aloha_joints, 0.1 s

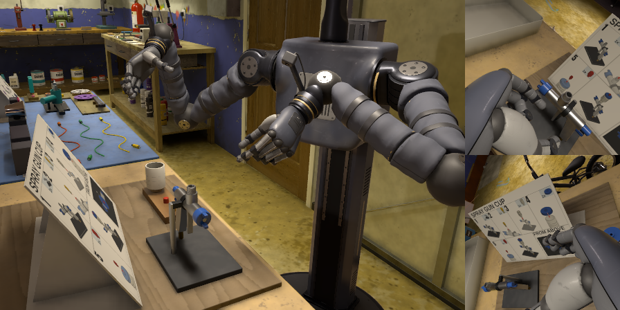R joints 9 51 46 130 90 -94 92, 404 -336 1114, 35 87 -34, 81 -46 -36, 96, tips 15 -12 123, 21 106 124, 4 106 125, -13 107 122, -28 104 102. L joints 67 34 -63 140 31 -98 142, 467 22 1017, 38 -72 -58, -81 -56 16, 24, tips 15 -19 124, 15 -74 125, 6 -43 75, -10 -40 66, -21 -39 60. Torso joints 615. Base. Camera 1115 513 1311, -73 -59 -35, -63 78 1
[1.166, 0.594, -1.091, 2.439, 0.549, -1.709, 2.477, 0.25, 0.015, -0.019, 0.124, 0.015, -0.074, 0.125, 0.006, -0.043, 0.075, -0.010, -0.040, 0.066, -0.021, -0.039, 0.060, 0.155, 0.897, 0.809, 2.275, 1.573, -1.647, 1.613, 1.00, 0.015, -0.012, 0.123, 0.021, 0.106, 0.124, 0.004, 0.106, 0.125, -0.013, 0.107, 0.122, -0.028, 0.104, 0.102, 0.615, 0.000, 0.000, 0.000]

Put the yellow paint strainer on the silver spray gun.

[1.131, 0.500, -1.236, 2.390, 0.379, -1.687, 2.495, 0.26, 0.015, -0.019, 0.125, 0.015, -0.074, 0.125, 0.006, -0.043, 0.075, -0.011, -0.040, 0.066, -0.021, -0.039, 0.060, 0.158, 0.900, 0.808, 2.273, 1.575, -1.647, 1.615, 1.00, 0.015, -0.012, 0.123, 0.021, 0.106, 0.124, 0.004, 0.106, 0.125, -0.013, 0.107, 0.122, -0.028, 0.104, 0.102, 0.614, 0.000, 0.000, 0.000]
